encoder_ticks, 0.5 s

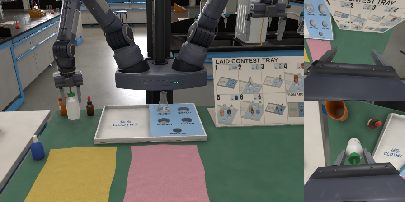R joints 21 24 -13 114 -21 33 -31, 355 -397 917, 0 0 -100, -27 96 1, 53. L joints 5 11 -4 80 -19 85 -7, 437 359 1188, 0 0 -100, 0 100 0, 110. Torso joints 577. Base. Camera 1477 -69 1404, -91 1 -41, 2 100 -2
2284,2320,1900,3349,1807,2428,1694,53,2103,2178,2005,2964,1830,3019,1964,110,577,0,0,2048

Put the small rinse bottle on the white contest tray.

2081,2214,1923,3477,1737,2488,1901,50,2103,2179,2005,2963,1831,3018,1964,110,577,0,0,2048
